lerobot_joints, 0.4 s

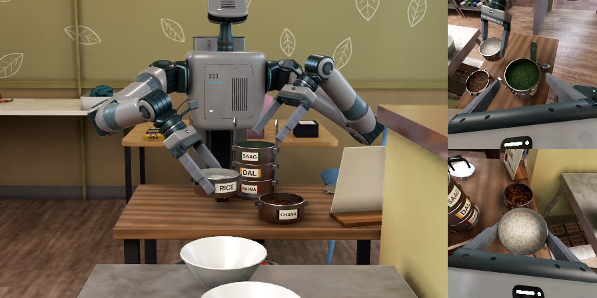R joints 73 31 -58 68 -90 71 -37, 817 -152 91, 28 59 -76, 91 -42 1, 117. L joints 64 28 -40 108 -98 89 -8, 623 32 184, 18 -65 -74, -96 -27 0, 128. Torso joints 599. Base. Camera 2217 -369 464, -97 16 -20, 17 99 0
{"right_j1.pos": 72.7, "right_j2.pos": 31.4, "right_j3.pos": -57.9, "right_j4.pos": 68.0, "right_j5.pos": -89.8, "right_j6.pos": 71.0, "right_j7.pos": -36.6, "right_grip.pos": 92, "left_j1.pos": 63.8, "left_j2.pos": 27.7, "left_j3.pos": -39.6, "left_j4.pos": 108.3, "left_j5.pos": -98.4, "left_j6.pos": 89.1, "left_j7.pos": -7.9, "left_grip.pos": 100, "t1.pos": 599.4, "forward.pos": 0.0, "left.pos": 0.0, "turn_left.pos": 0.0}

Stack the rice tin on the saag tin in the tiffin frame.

{"right_j1.pos": 78.9, "right_j2.pos": 35.2, "right_j3.pos": -60.3, "right_j4.pos": 92.6, "right_j5.pos": -102.5, "right_j6.pos": 72.2, "right_j7.pos": 4.7, "right_grip.pos": 82, "left_j1.pos": 65.8, "left_j2.pos": 34.6, "left_j3.pos": -35.1, "left_j4.pos": 111.9, "left_j5.pos": -93.8, "left_j6.pos": 91.8, "left_j7.pos": 0.1, "left_grip.pos": 100, "t1.pos": 599.4, "forward.pos": -0.1, "left.pos": 0.0, "turn_left.pos": 0.0}
